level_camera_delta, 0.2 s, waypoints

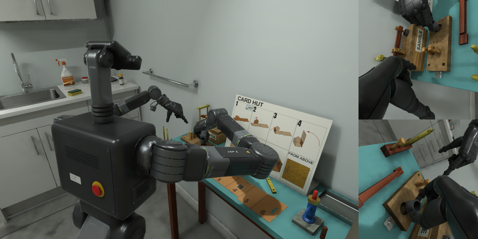R 101 567 1010, 18 93 33, -78 -7 62, 13, tips 15 28 124, 15 67 125, 7 45 63, -10 42 56, -22 42 51. L -37 523 1154, 8 94 34, -97 0 24, 72, tips 15 12 123, 15 -106 124, 6 -43 74, -10 -40 66, -21 -39 59. Base. Camera 623, -2 41 91, 100 5 0

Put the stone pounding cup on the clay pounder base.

R501500500500500500487t501509498i501491498m500500500r500500500l500500500 L500500500t500500500i500500500m500500500r500500500l501500500 B500500500
